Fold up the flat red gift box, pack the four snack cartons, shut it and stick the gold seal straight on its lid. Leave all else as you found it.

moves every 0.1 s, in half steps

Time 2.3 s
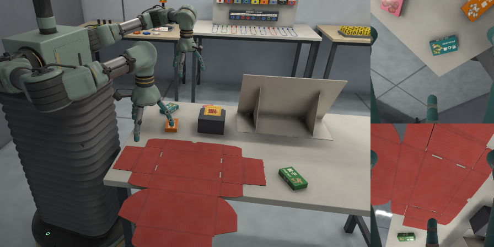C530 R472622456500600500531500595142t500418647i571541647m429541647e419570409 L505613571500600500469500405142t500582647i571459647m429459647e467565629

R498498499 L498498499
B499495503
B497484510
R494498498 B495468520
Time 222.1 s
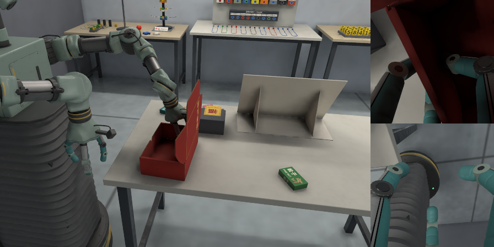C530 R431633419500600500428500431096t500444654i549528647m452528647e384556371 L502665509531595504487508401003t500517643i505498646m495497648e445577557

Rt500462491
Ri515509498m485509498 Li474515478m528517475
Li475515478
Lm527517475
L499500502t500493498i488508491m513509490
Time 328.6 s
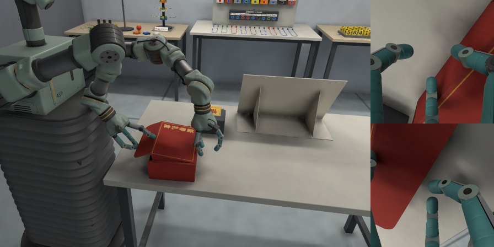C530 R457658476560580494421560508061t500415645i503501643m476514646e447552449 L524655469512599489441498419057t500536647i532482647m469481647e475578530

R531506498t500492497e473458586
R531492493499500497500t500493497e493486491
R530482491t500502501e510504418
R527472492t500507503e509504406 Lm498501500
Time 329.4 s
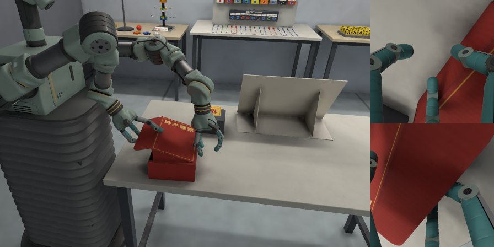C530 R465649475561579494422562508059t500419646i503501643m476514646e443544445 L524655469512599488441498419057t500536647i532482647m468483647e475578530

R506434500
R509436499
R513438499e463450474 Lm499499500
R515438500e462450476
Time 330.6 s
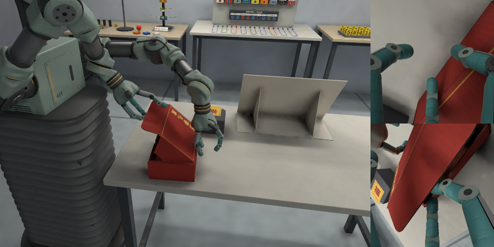C530 R468623474561579494421561508059t500419646i502503643m476514646e425522435 L524655469512599488441498419058t500536647i532482647m468481647e475578530

R466464503500502515500i499497499
R480458502500500520500i500497499e461470479
R493466501i501500500
hold
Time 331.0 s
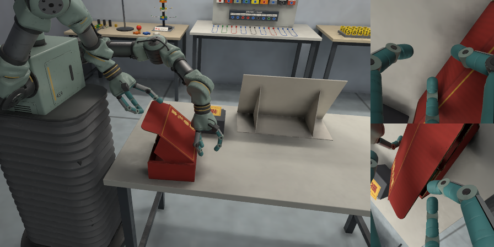C530 R464618475553584494416554508058t500419646i502500642m476514646e419517432 L524655469512599488441498419057t500536647i532482647m469482647e475578530

R497494501501500503500
hold
R497498501
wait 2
L497496503
L497496503
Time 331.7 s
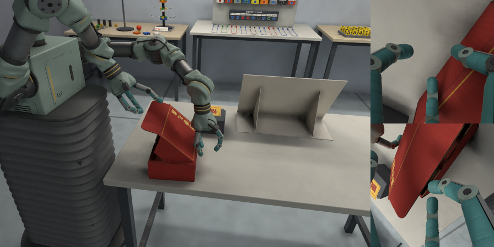C530 R464618475553585495416553509058t500419646i502501643m476514646e419517431 L524655469512599488441498419057t500536647i532482647m469482647e475578530

hold
hold
R509498499
R519498497
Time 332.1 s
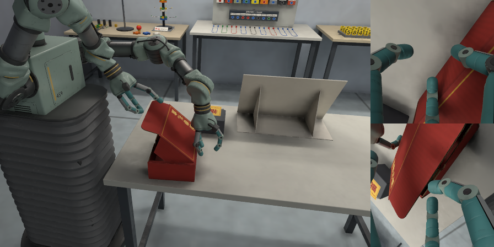C530 R465618475553585495416553509058t500419646i502501643m476514646e419517431 L524655469512599488441498419057t500536647i532482647m469482647e475578530

R523500497500498500500
R520504498
R515508500
R513508501
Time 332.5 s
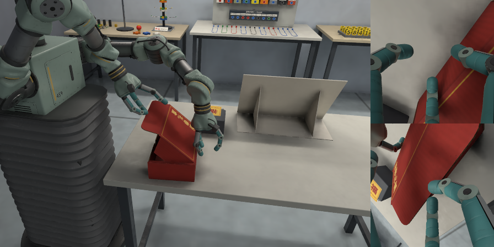C530 R469619474553585495415553508058t500419646i502501643m476514646e420519430 L524655469512599488441498419057t500536647i532482647m469482647e475578530

R508504501
hold
Rm499498500
Rm498496501
Rm497494501
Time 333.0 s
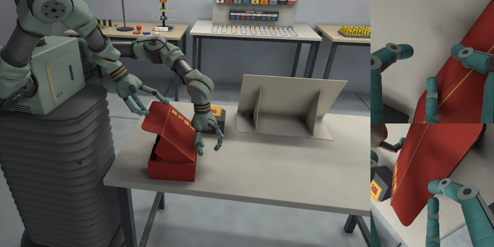C530 R469619474553585495415553508059t500419646i502501643m476515646e421520430 L524655469512599488441498419057t500536647i532482647m469482647e475578530

Rm497493501
hold
Rm498496500 Lm499500499
Ri500501500m498499500 Lm498501499
R504500500i500502500m499501499
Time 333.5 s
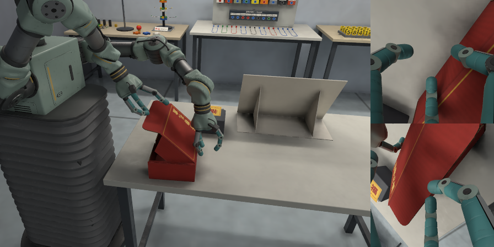C530 R469619474553585495415553508058t500419646i502501643m475512647e421520430 L524655469512599488441498419056t500536647i532482647m470482646e475578530

R508500501500502500500i500503500m499503499
R508506501m500504499
R506512500i500502501m500503499 Lm497501501
R502518501i500500501m500500501 Lm496501501
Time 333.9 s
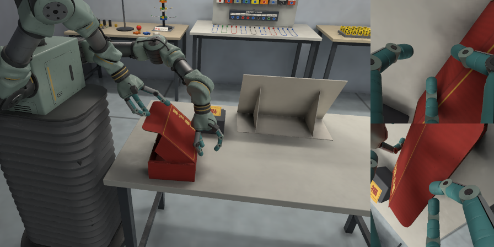C530 R471620474552585495415553508061t500419646i502503643m476517645e422521430 L524655469512599488441498419056t500536647i532482647m470482646e475578530

R500522500i500498500m500496501e518516510
R497518501i501497500m500492503
Ri501496499m499488502
R500504500i500499500m499485501
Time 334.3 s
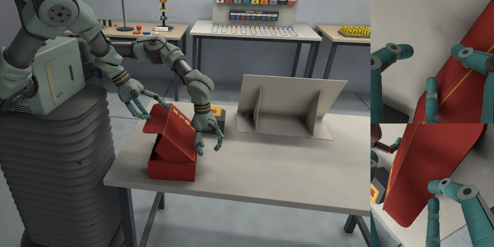C530 R470624474552585495415553508059t500419646i503500643m476515648e424522432 L524655469512599488441498419056t500536647i532482647m470482646e475578530

Ri500501500m499486499 Lm496501501
Ri499504501m499490498
Ri500507502m499496497 Lm496501501
R497498501500500500500i501510503m498503497 L497498501500500500500m496502500
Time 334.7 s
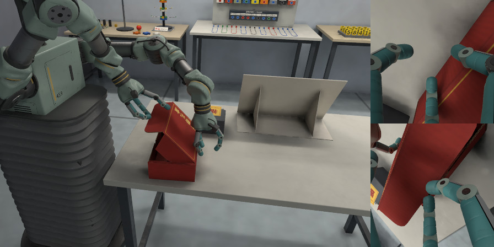C530 R471624474552585495415553508057t500419646i501499641m475509647e424522431 L524655469512599488441498419057t500536647i532482647m469481647e475578530

Ri502513504m497508497
Ri504513505m499511497 Lm496502500
hold
hold
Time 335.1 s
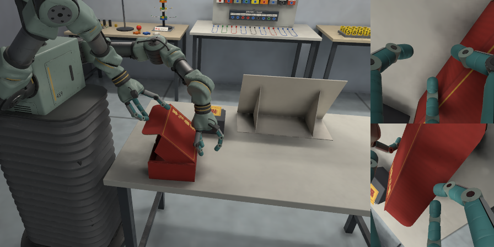C530 R470624474552585495415553508067t500419646i501510644m474521644e424522431 L524655469512599488441498419057t500536647i532482647m468482647e475578530

Ri501489498m502492503
R500498500i500482495m502485502
R502498501i498481493m500481502
R504504502501502498500i499493497m500481501 Lm497500500
